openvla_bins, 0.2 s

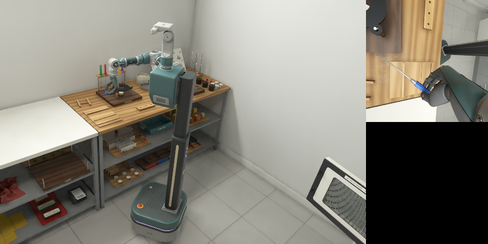R -566 -227 2251, -72 68 16, 68 64 35, 11, tips 15 33 125, 21 60 125, 4 59 125, -13 57 122, -28 55 109. Base. Camera 2037, 11 -85 -52

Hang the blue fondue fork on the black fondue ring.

137 104 142 103 141 157 0 128 128 128 128 128 128 128 128 128 128 128 128 128 128 128 128 128 128
